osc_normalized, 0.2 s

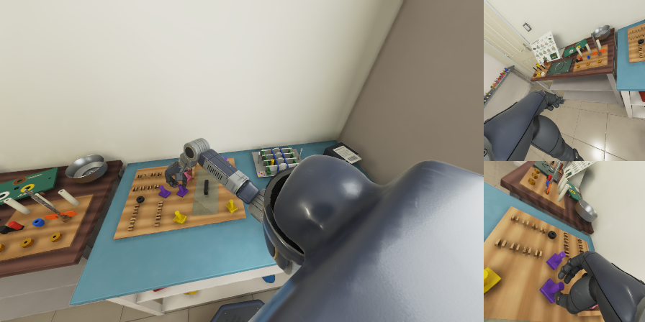R 581 -267 68, 0 0 -100, 90 44 0, 22, tips 15 28 124, 24 65 125, 6 65 125, -10 41 65, -22 39 60. L 354 395 343, 0 0 -100, -100 0 0, 96, tips 15 12 123, 21 -106 124, 4 -106 125, -13 -107 122, -28 -104 102. Base. Head -52 44. Camera 83 -64 663, 44 -57 -70, -79 -62 0

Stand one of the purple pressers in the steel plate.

[-0.001, 0.001, -0.043, 0.000, 0.000, 0.000, 0.75, 0.000, 0.016, 0.000, 0.000, -0.022, 0.000, 0.001, -0.022, 0.000, 0.000, 0.000, 0.000, 0.000, 0.000, 0.000, 0.000, 0.000, 0.000, 0.000, 0.000, 0.000, -1.00, 0.000, 0.000, 0.000, 0.000, 0.000, 0.000, 0.000, 0.000, 0.000, 0.000, 0.000, 0.000, 0.000, 0.000, 0.000, 0.000, 0.000, 0.000, 0.000, 0.000]
